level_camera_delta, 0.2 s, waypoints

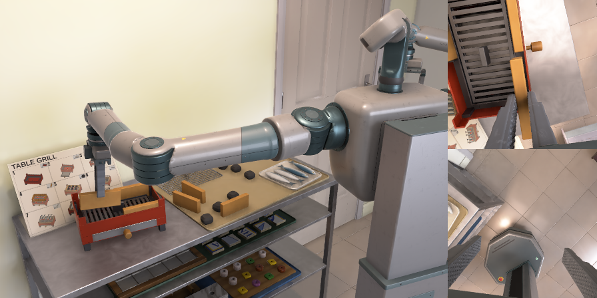R 661 503 1597, 0 100 0, 93 0 -36, 128. L -405 673 1214, -10 99 -5, 43 0 -90, 17. Base. Camera 873, 0 40 92, 100 1 0

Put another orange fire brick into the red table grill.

R500500500500500500500 L500503499500500500483 B500500500
